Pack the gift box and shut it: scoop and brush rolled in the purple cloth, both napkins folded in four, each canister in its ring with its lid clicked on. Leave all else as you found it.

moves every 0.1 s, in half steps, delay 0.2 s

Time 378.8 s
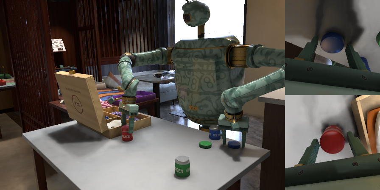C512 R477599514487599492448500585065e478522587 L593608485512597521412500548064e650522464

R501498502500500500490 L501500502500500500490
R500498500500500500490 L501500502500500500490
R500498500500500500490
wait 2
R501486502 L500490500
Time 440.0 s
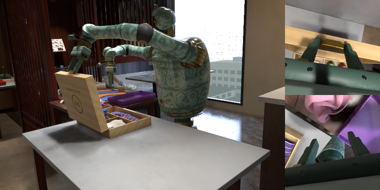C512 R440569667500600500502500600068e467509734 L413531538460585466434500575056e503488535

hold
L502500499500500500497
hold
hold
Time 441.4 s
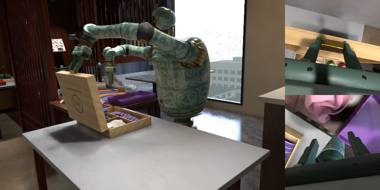C512 R440569667500600500502500600068e467509734 L414530540460585465434500575050e504487534

L532494525504500494500
L532494525
L532496525503500496500
L532496525504500494500
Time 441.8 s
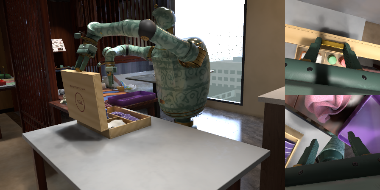C512 R440569667500600500502500600068e467509734 L421529545463587467434500575050e506484533

L532498525504500494500
L530500526504500494500
L532500525
L532502527502500495500
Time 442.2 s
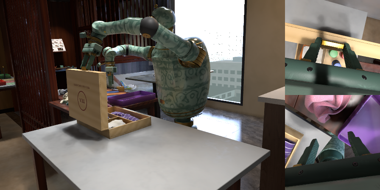C512 R440569667500600500502500600068e467509734 L427528551465588469434500575050e509481531

L532502525504500494500
L530504526505500496500
L530504526505500496500
L532506525504500494500
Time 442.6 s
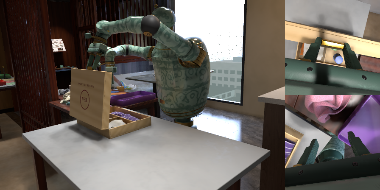C512 R440569667500600500502500600068e467509734 L434529556468590472434500575050e510480531

L529508524504500494500
L525506519
L518506514501500497500
L511502508501500497500
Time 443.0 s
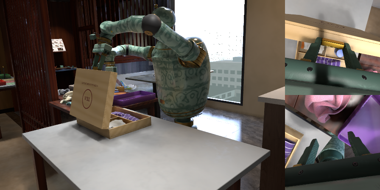C512 R440569667500600500502500600068e467509734 L439530561470592474434500575050e512479530

L504500503
hold
hold
L507502506501500497500
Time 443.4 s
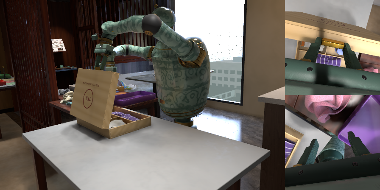C512 R440569667500600500502500600068e467509734 L441530563471592475434500575050e512479529

L514504511503500496500
L521508517502500495500
L525510521502500495500
L527512525504500494500
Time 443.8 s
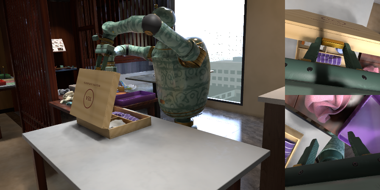C512 R440569667500600500502500600068e467509734 L443531564472593476434500575050e512479529

L527514525505500496500
L526516523505500496500
L526516523504500494500
L526516523504500494500
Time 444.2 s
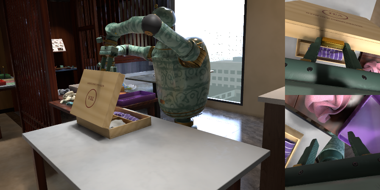C512 R440569667500600500502500600068e467509734 L449534569475594478434500575050e512479529

L526518523505500496500e492514497
L525518521505500496500
L525520521504500494500
L524520522504500494500
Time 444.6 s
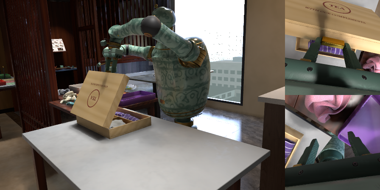C512 R440569667500600500502500600068e467509734 L454537573478596481434500575050e511481528

L524522522
L523522520503500496500
L523524520503500496500
L522524518503500496500
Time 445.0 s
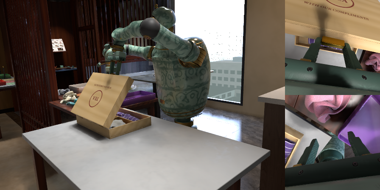C512 R440569667500600500502500600068e467509734 L460542578481597483434500575050e510483528

L522524518502500495500
L522524518502500495500
L522526518503500496500
L519526517503500496500
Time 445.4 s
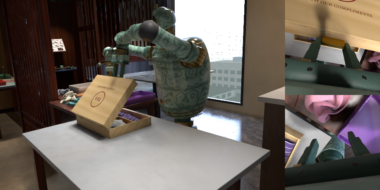C512 R440569667500600500502500600068e467509734 L464547582484598485434500575050e508486528

L519526517
L515522513501500497500
L511516510501500497500
L507508506501500497500
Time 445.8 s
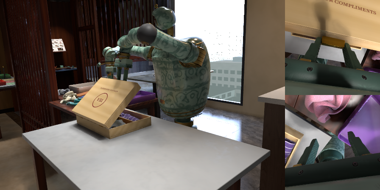C512 R440569667500600500502500600068e467509734 L468553586485598487434500575050e506489528

hold
L500498500
hold
hold
L504504503
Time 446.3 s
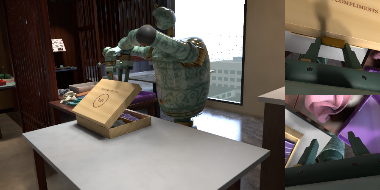C512 R440569667500600500502500600068e467509734 L469554587486598488434500575050e506490528

L508512507
L511520510501500497500
L515524513
L515528513503500496500
L515530513
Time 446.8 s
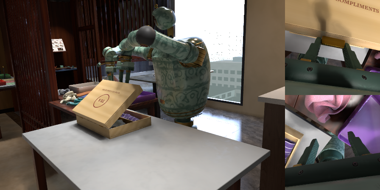C512 R440569667500600500502500600068e467509734 L470556588486598488434500575050e505492529

L515530513503500496500
L514530511
L513530509501500497500
L513530509
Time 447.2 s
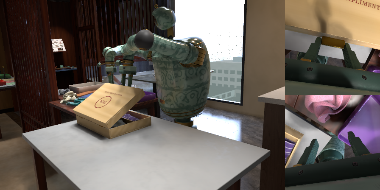C512 R440569667500600500502500600068e467509734 L474563591488599490434500575050e503496529

L513530509501500497500
L512532507
L512532507e491528504
L512532507
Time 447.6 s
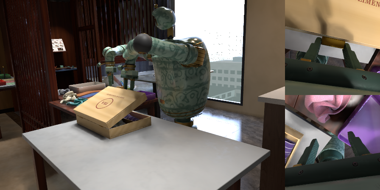C512 R440569668500600500502500600068e467509734 L477570593490599491434500575050e501500530

L510532507501500497500
L510532507
L509532505
L509534505
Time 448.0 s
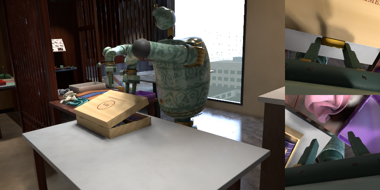C512 R440569668500600500502500600068e467509734 L479577595490599492434500575050e499506531

L508532503501500497500
L508532503
L507526501
L504518500
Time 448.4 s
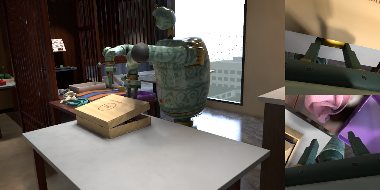C512 R440569668500600500502500600068e467509734 L480584596491599492434500575050e498511532

L504508498
hold
hold
hold
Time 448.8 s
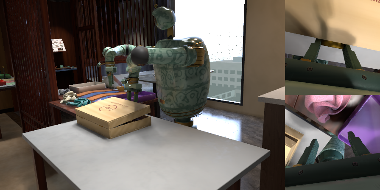C512 R440569668500600500502500600068e467509734 L481589597491599493434500575050e497513533

L504500498
L504504498499500498500
L504508498
L504510498501500497500
L504510498
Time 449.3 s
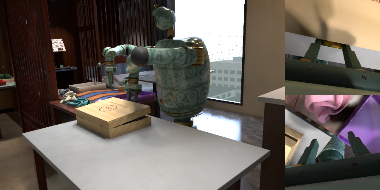C512 R440569668500600500502500600068e467509734 L481590597492599493434500575050e497514533

L504508498
L504508498
L504508498
L504508498
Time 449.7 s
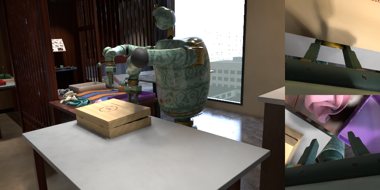C512 R440569668500600500502500600068e467509734 L481592597492599493434500575050e497516533

L504510498
L504510498
L504508498
L504508498
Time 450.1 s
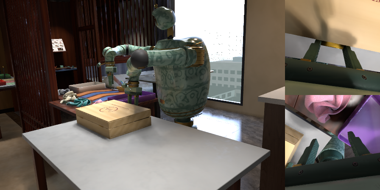C512 R440569668500600500502500600068e467509734 L481594597492599493434500575050e497517533

L502500499500500500500
hold
hold
hold
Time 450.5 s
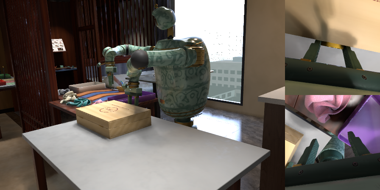C512 R440569668500600500502500600068e467509734 L481595597492599493434500575050e497518533

hold
hold
L502498499499500498516
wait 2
L500498500
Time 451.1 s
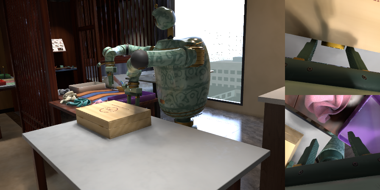C512 R440569667500600500502500600068e467509734 L481595597493599493434500575066e497518533

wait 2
L503484501500500500503
L505468502500500500506
L509452500
L514444491501500502503
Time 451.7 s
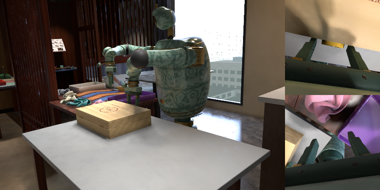C512 R440569667500600500502500600068e467509734 L482593597493599493434500575072e497517533

L519446475501502502500
L523454460500502500503
L525460451499502498500
L526464446499502498503
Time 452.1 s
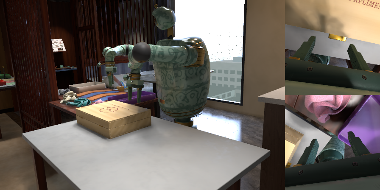C512 R440569668500600500502500600068e467509734 L485582594491599493435499576078e499509530

L526466446
L526466446499502498500
L527470443
L527474441499502498504
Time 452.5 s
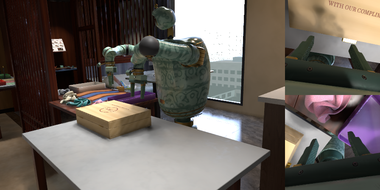C512 R440569667500600500502500600068e467509734 L490574582492599494436500577081e508503519

L527478439500502500500
L526482437500502500500
L526486437499502498500
L524490438501502497500
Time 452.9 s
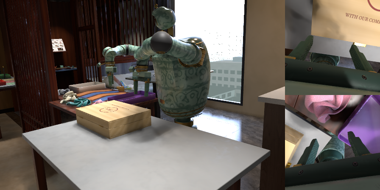C512 R440569667500600500502500600068e467509734 L496569569492599494437499578085e521499507

L523492436501502497500
L525492435499504498503
L525494435499504498500
L523494436
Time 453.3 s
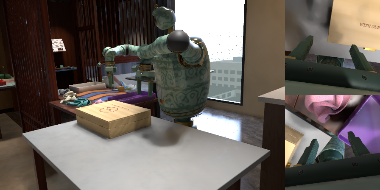C512 R440569667500600500502500600068e467509734 L501567556493600495439499579085e537499497

L525494435499502498500
L525494435499502498500
L525494435499502498500
L523494436499502498500
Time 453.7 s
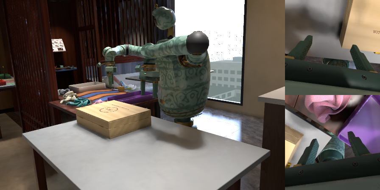C512 R440569667500600500502500600068e467509734 L506566544493600496441500580088e555502491

L517494448499502498500
L513496463
L507498481
L503498492
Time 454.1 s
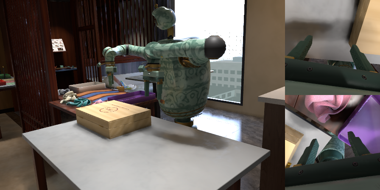C512 R441569667500600500502500600068e467509734 L511564530494600496442499582088e571507490

hold
hold
hold
hold
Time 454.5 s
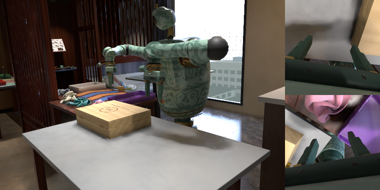C512 R440569667500600500502500600068e467509734 L511564528494600496442500582088e574508490

hold
hold
hold
hold
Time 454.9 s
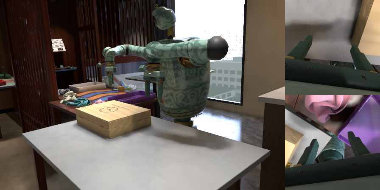C512 R440569667500600500502500600068e467509734 L511564528495600496442500581088e574508490

hold
hold
hold
hold
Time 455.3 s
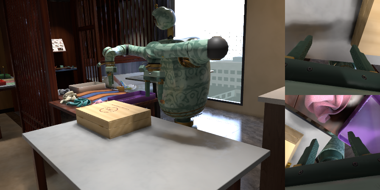C512 R440569667500600500502500600068e467509734 L511564528495600496442500581088e574508490

done
